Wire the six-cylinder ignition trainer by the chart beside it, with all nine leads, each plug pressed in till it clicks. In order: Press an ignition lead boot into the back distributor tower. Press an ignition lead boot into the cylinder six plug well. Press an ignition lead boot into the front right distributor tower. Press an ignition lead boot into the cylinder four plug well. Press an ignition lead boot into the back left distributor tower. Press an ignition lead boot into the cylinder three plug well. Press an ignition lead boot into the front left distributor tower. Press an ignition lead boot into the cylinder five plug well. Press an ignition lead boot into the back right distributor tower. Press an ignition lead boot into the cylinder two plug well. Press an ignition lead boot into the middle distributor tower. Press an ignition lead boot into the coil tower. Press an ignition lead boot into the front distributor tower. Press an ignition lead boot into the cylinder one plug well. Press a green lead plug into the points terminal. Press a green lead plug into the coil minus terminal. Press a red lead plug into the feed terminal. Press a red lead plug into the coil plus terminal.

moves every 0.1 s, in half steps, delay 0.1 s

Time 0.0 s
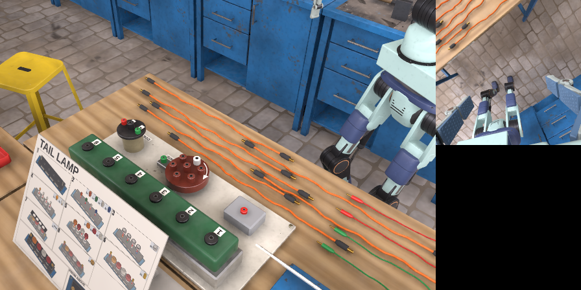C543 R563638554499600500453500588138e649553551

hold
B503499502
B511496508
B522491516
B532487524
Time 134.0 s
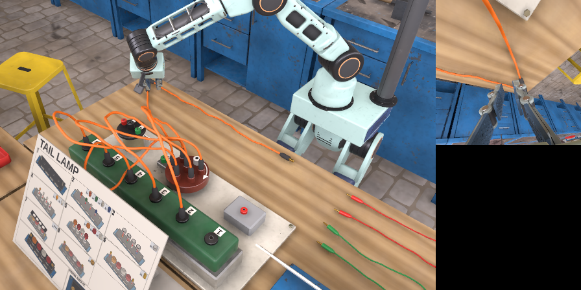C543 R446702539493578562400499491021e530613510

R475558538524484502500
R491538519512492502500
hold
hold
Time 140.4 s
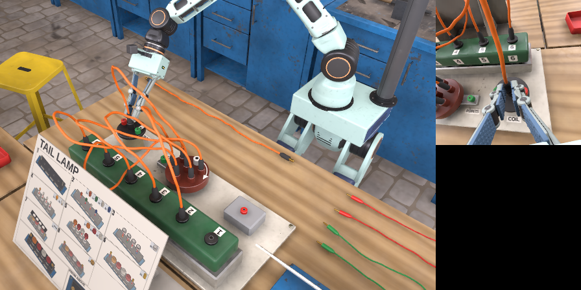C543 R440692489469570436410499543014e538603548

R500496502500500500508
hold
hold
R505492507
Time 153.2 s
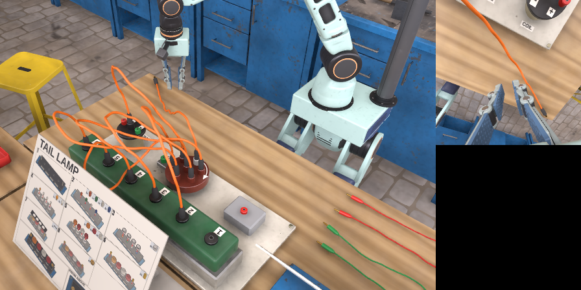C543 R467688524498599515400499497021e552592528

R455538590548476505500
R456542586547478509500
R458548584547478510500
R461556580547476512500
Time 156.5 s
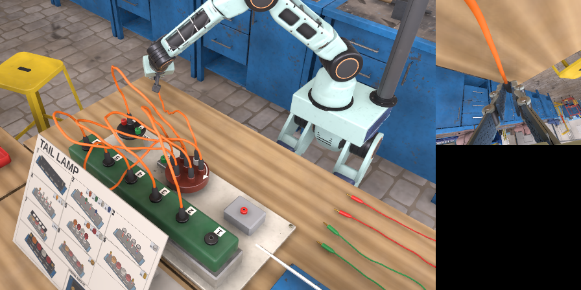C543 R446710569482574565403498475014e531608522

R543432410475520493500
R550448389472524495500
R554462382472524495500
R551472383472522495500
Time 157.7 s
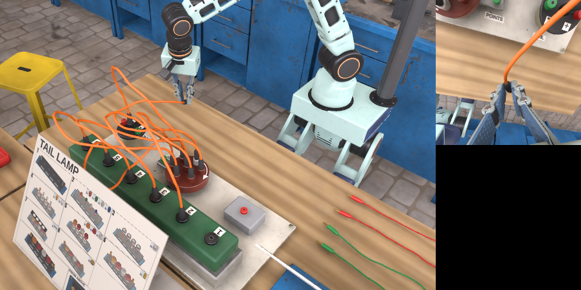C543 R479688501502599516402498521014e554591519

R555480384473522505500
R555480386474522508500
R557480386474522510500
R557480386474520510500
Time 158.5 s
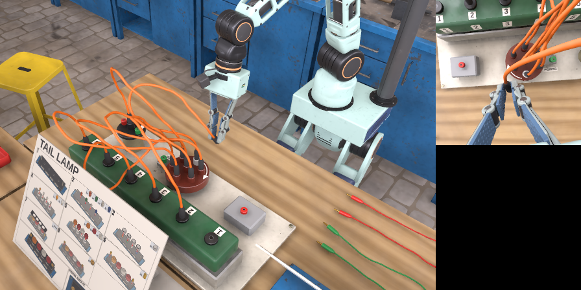C543 R504679451486597479415499552014e575583519

R555480384477520514500
R551480383477520516500
R548480381477522516500
R540482377478522518500
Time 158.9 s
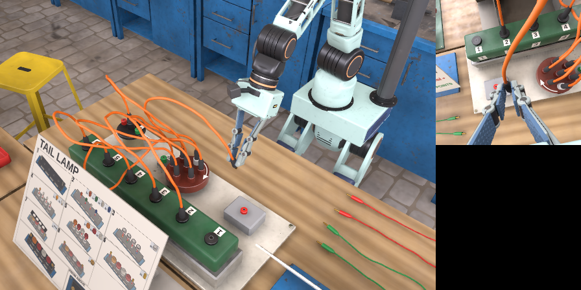C543 R516675425471590467424500565014e582582517

R520484380480520519500
R496486377480520519500
R459502389480522521500
R421524407480522523500
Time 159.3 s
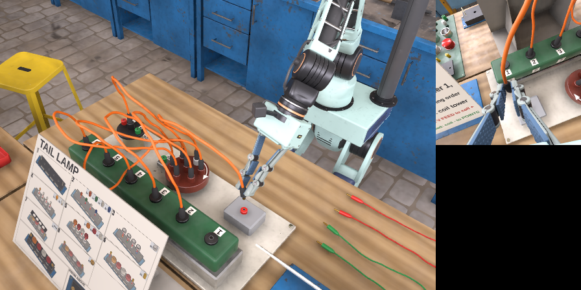C543 R518671399455580461435500576014e581585506

R414542434484516520500
R434550460492510513500
R462538483
R484518497
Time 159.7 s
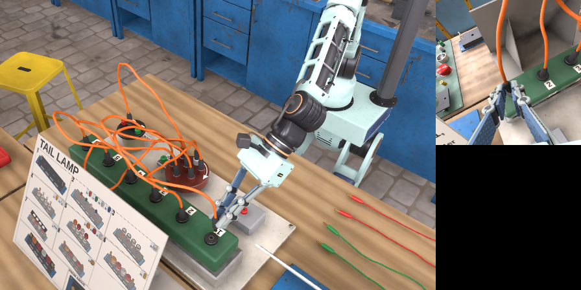C543 R504681386442571460443501582014e578594486

hold
hold
hold
hold
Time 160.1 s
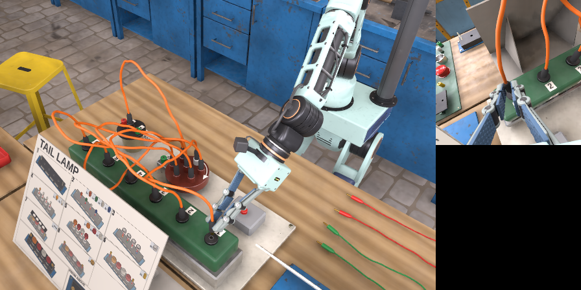C543 R503681386442570459443501582014e578594486

R498500502
R498500502
R498500502
hold
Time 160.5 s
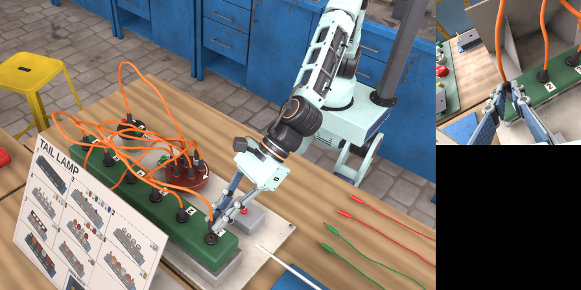C543 R503681386442570460443500582014e577594486

hold
hold
R500510500498500500500e494500501
R502518500496500499500
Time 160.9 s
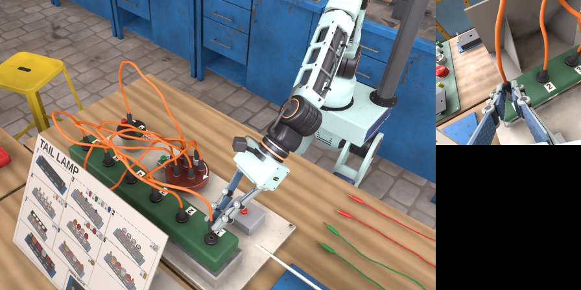C543 R503682386442570460443501582014e577594486

R500518500
R500512498
R500514500
R500516500
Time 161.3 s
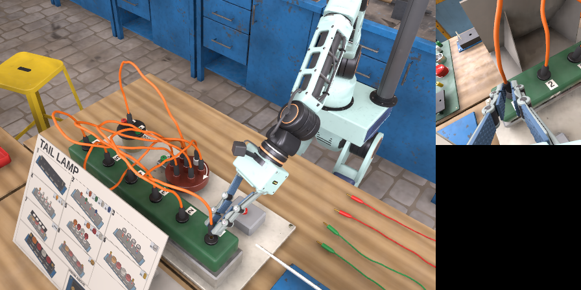C543 R503686386442570458443502582014e577595485

R500512500
hold
hold
R502516502
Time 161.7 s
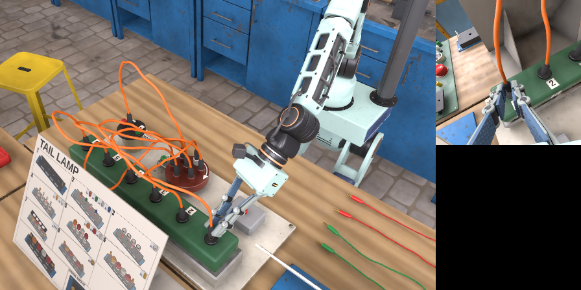C543 R503686386442570458443502582014e577595484

R502526502
R502530500
R500530500
R500530500
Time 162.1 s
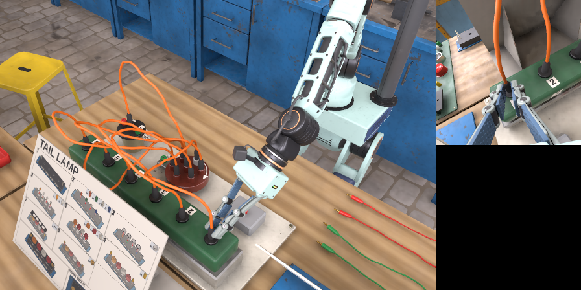C543 R503689386441569457443502582014e578596483

R500520502
R500510502
R500498502
R500496502502500498500
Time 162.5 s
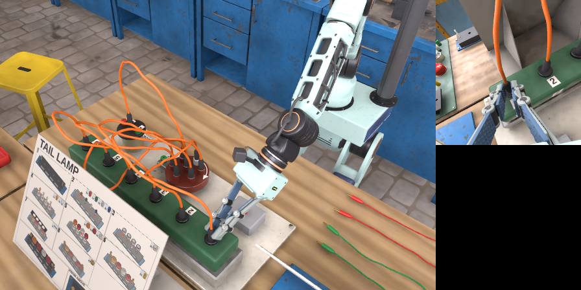C543 R503689386441569458443502582014e578596482

hold
hold
R502496502500500500514
R502496502500500500508
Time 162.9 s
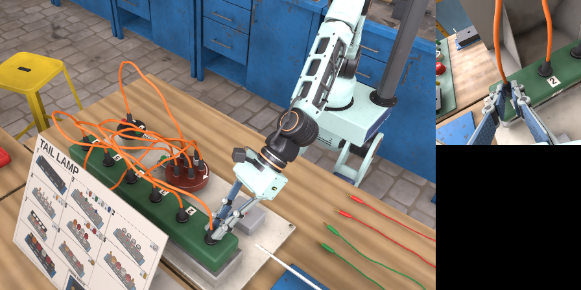C543 R503689386442570458443502582015e578596483

hold
hold
R508492503
R524472514
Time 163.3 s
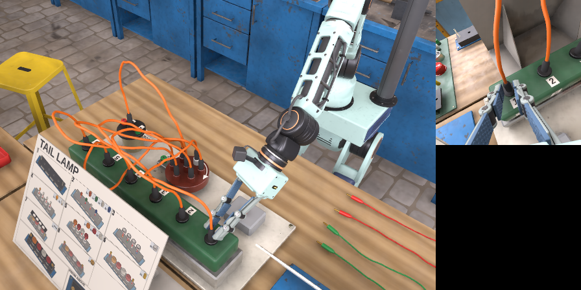C543 R503689387442570458443502582022e578596483

R548460525509496504500
R570458531529488509500
R585470525547480512500
R590484518555478512500
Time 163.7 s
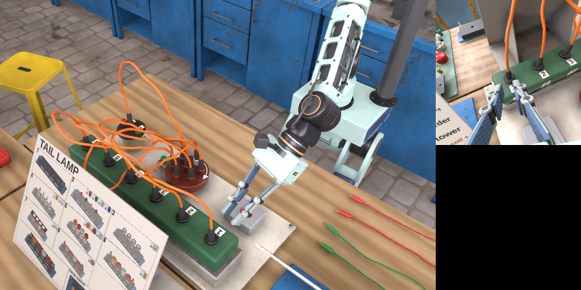C543 R517680393440573466437483576022e583590491

R591500512557476510500
R592510506559472509500
R590516506560472507500
R594522507562472503500
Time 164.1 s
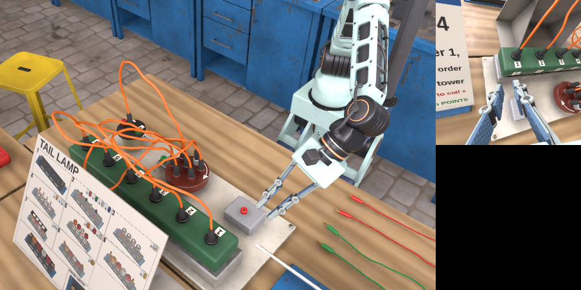C543 R534680395440578484428455552022e586592487

R594526507563470499500
R590528506560470495500
R586528505558472492500
R585530503557472490500
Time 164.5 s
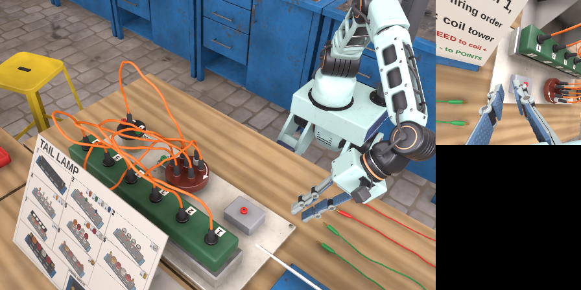C543 R556686397442581510419441506022e590602472

R585532503557470486500
R582534505556472484500
R581536504554472481500
R580540506553472479500
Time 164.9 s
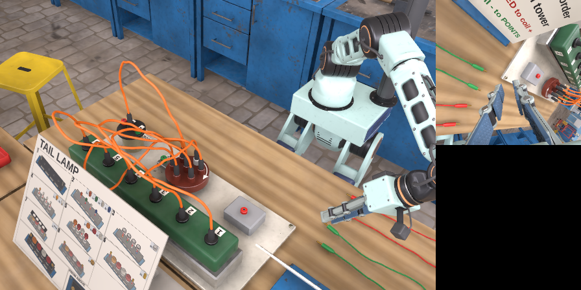C543 R575693397447579531417457465022e595616459

R574548507553474475500
R565556510552476473500
R547562512543478475500
R520560516530484481500
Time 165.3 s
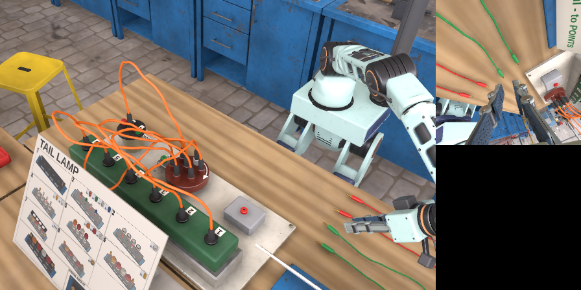C543 R588705400453573550421490440022e600636448

R502544513519492487500
R497520506
hold
hold
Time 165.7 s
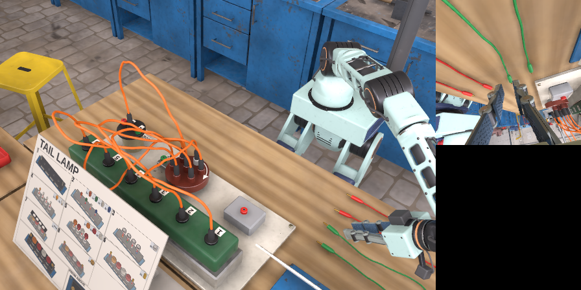C543 R589711401455571554423500436022e600641446

hold
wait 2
R502500498
hold
hold
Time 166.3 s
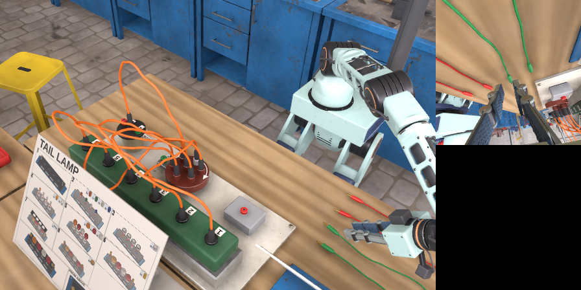C543 R589710401455571554423500437022e600641446

hold
R475512524500500500496
R453526546e452448520
R456534543e456464517
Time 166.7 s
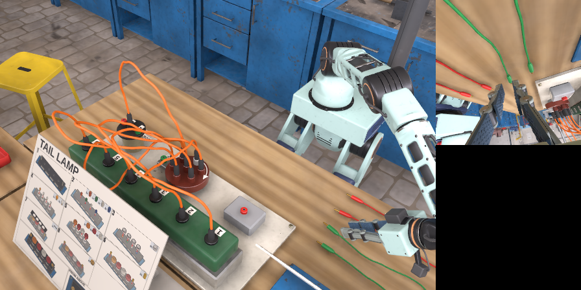C543 R584713406455571554423500436018e595635448

R478538522e477490506
R493532507
R498520502
R500510500
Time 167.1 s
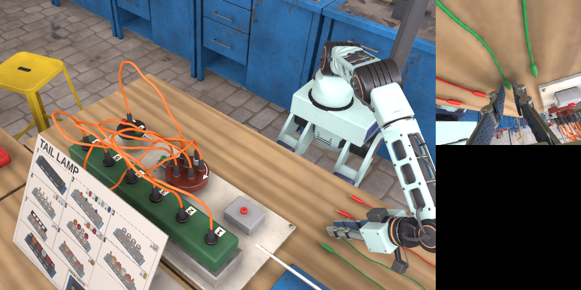C543 R581720409455571554423500437018e592635449

hold
hold
R500502500500500500491
R500502500500500500491
R500502500500500500484
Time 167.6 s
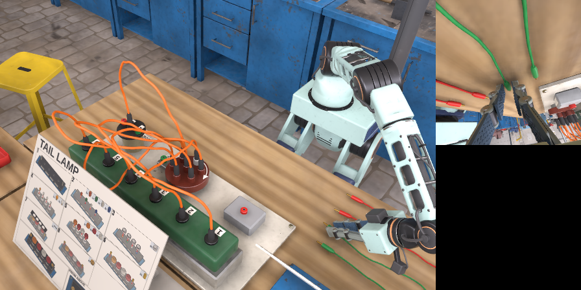C543 R581720409455571554423500437016e592635448

hold
hold
hold
R498482502498502500500
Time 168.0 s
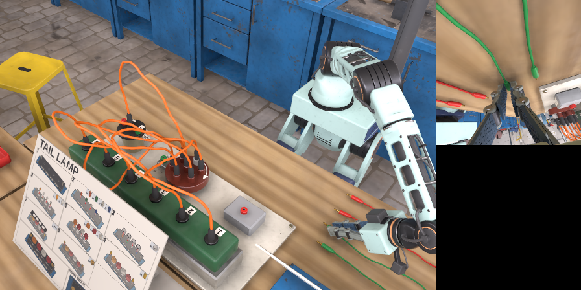C543 R581720409455571554423500437010e592635448

R495448505494504497500
R480422523489510492500
R457418547480518484500
R437432568475522481500
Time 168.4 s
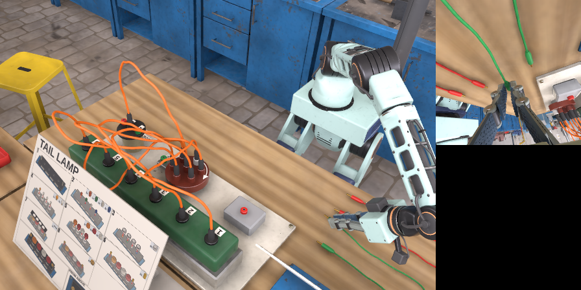C543 R579710411459574552421499439010e589625453

R428444583473524481500
R426456586473526483500
R426466586472526485500
R426472586472524485500
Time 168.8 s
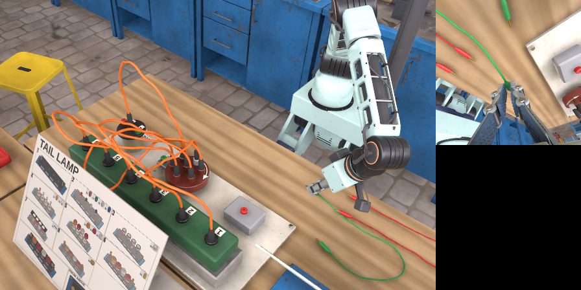C543 R562697430480590539410499456010e575595485

R423472590470524486500
R421474591470524488500
R423476590469524490500
R423476588469524492500
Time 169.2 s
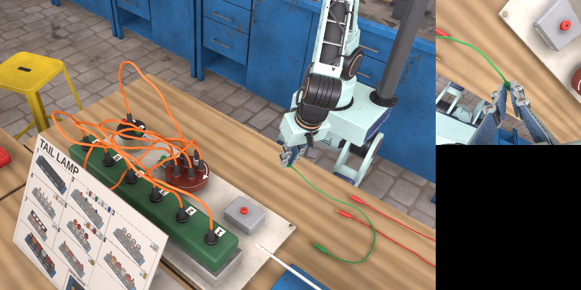C543 R545692449494598519404500473010e579583512

R428476587470522495500
R428478585470522497500
R426480586470524497500
R418480585468524498500
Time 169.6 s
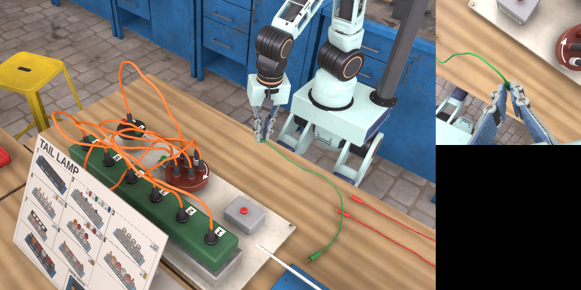C543 R529687468500600495400499490010e588580525

R413482578469524501500
R403486566469526503500
R393492554467526504500
R386500532466524506500
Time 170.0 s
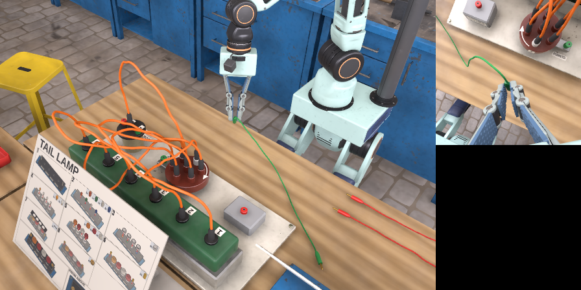C543 R509683483497596471400500509010e585580528

R387508506466524508500
R392516479468526508500
R398526457468526510500
R405536442467524512500
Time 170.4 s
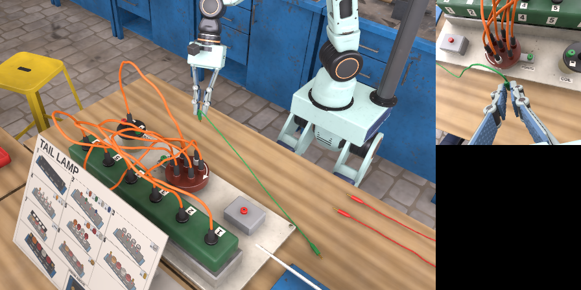C543 R484685483486585450404500527010e568584528

R408550435465526516500
R427556440473522513500
R457554456486512508500
R481538468
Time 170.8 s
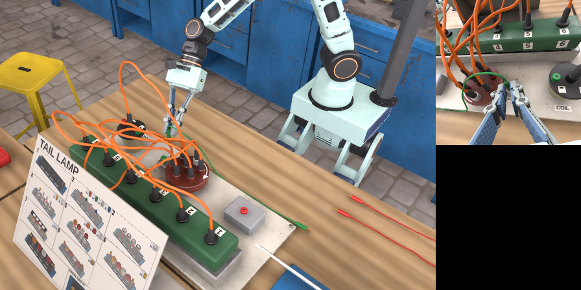C543 R467696472470572437409499542010e553591528

R495518483
hold
hold
hold
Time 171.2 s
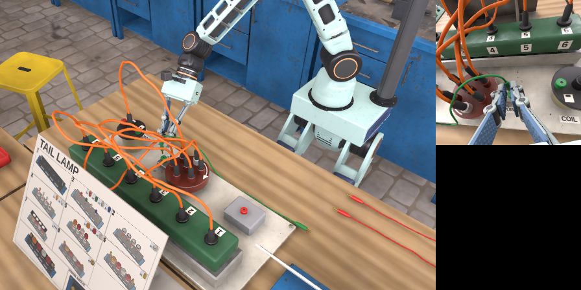C543 R465700469469571436410499543010e551592527

R502500498498500500500
hold
R502510500
R502518500
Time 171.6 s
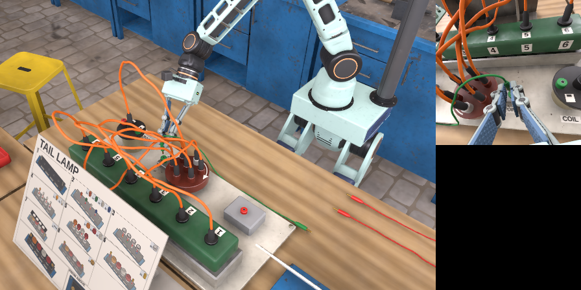C543 R465700469469570436410499543010e551592527

R500518500
R500512500498500500500
R500514500
R500516500
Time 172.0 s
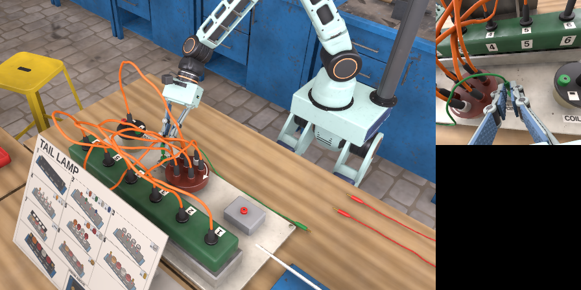C543 R465703469469570435410500543010e548594528

R502512500
hold
hold
R502512500
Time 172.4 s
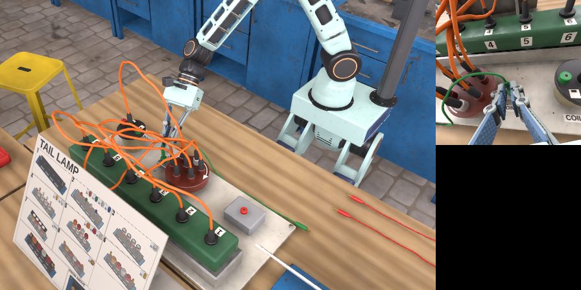C543 R465705469469570435410499543010e547594528

R502522500
R502524500
R502522500
hold
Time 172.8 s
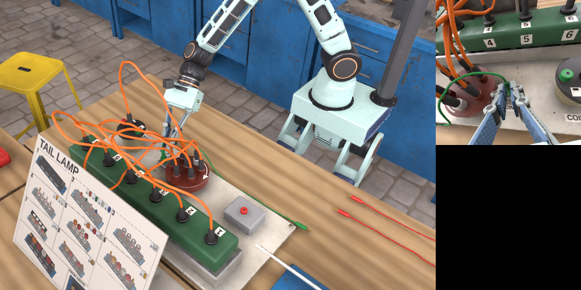C543 R465707469468569435410499543010e545595529

hold
R502506500
R502498500
R502496500
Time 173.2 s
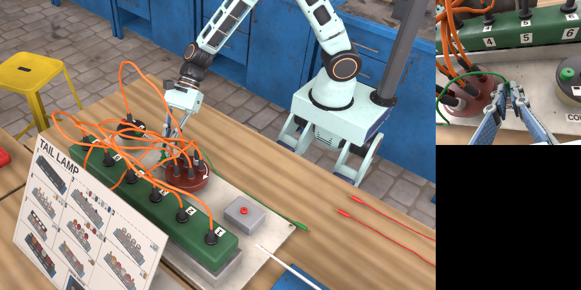C543 R465707469468569435410499543010e545595529

hold
hold
R502496500500500500514
R502496500500500500507
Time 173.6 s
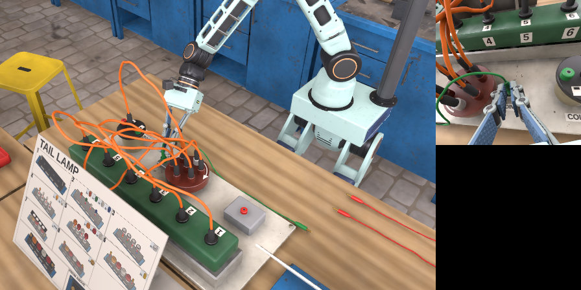C543 R465707469469570435410500543010e546595528

hold
R500500500
R503492509
R512472524
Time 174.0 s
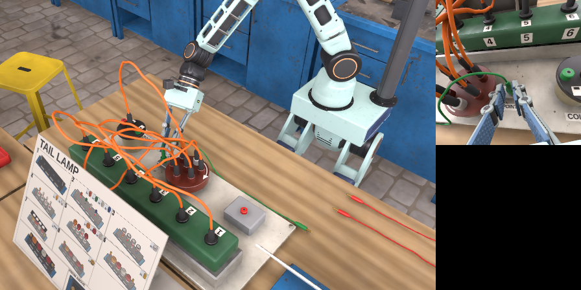C543 R466706470469570435410500543017e547594529

R522448547507502497500
R531426565518508491500
R543410569527512485500
R549404568534514482500
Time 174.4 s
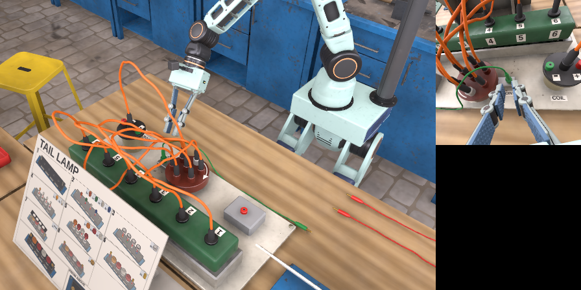C543 R471694480469576443412500547017e558588529

R560422537536516478500
R584450487537518474500
R594478442537518474500
R591496421535518476500
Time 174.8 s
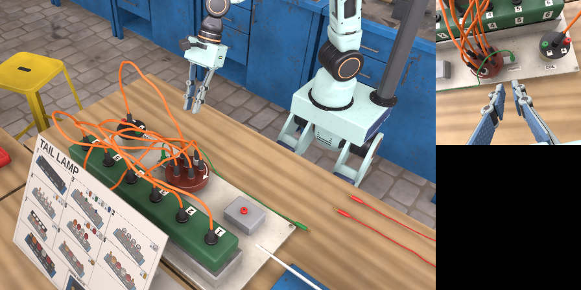C543 R490680481479593471419500558017e581581526

R585508410533516473500
R582516403534516471500
R579520400532516471500
R581522399530518471500
